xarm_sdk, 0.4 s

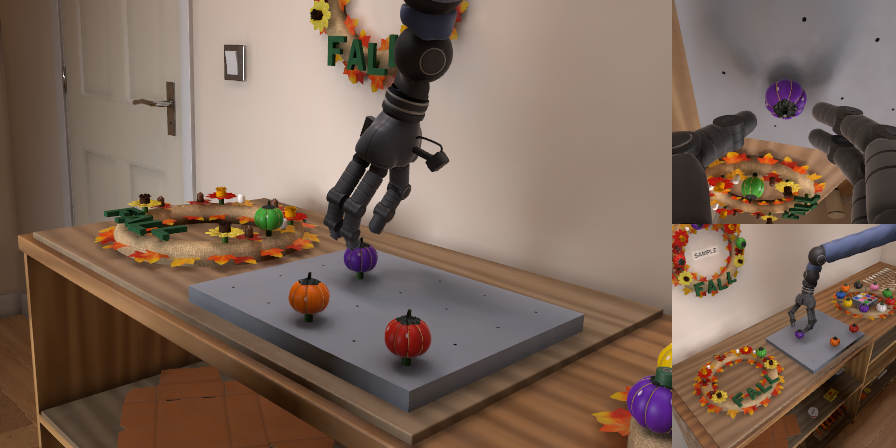R 755 -339 116, 6 33 -94, -99 15 -1, 55, tips 0 -39 177, 15 38 178, -15 38 178. Camera -162 -802 372, 85 47 -24, 49 -87 3
arm.set_servo_cartesian([755.0, -338.6, 116.4, -179.5, 19.5, -98.4])
arm.set_gripper_position(306)
arm.move_thumb(0.0, -39.5, 176.7)
arm.move_index(15.2, 37.7, 178.1)
arm.move_middle(-15.2, 37.8, 178.2)

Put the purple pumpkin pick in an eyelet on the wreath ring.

arm.set_servo_cartesian([754.5, -340.2, 113.1, -179.6, 19.5, -98.5])
arm.set_gripper_position(309)
arm.move_thumb(0.0, -39.9, 177.1)
arm.move_index(15.2, 37.8, 178.7)
arm.move_middle(-15.2, 37.6, 177.7)
